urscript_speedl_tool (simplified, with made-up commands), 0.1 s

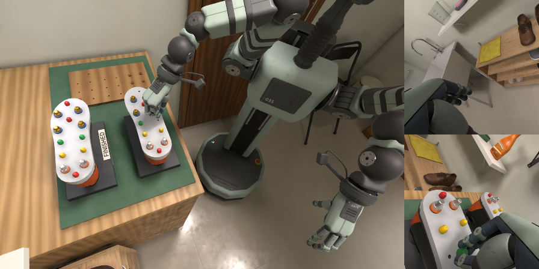R -61 521 388, -1 100 0, -68 0 -73, 7, tips 12 26 105, 20 44 106, 5 46 105, -9 35 50. L 351 488 76, 0 100 0, 38 0 92, 81, tips 13 10 103, 18 -89 104, 3 -89 105, -11 -90 102. Base. Camera 737, 13 84 52, 99 -15 0

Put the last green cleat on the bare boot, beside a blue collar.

right: speedl(in_tool([-0.002, 0.005, 0.036, 0.00, 0.00, 0.00]), a=5)
right: rq_move(255)
right: set_thumb([0.000, 0.000, 0.000])
right: set_index([0.000, 0.000, 0.000])
right: set_middle([0.000, 0.000, 0.000])
right: set_ring([0.000, 0.000, 0.000])
left: speedl(in_tool([0.006, 0.001, -0.001, 0.00, 0.00, 0.00]), a=5)
left: rq_move(0)
left: set_thumb([0.000, 0.000, 0.000])
left: set_index([0.000, 0.000, 0.000])
left: set_middle([0.000, 0.000, 0.000])
left: set_ring([0.000, 0.000, 0.000])
set_base([0.000, 0.000, 0.00])
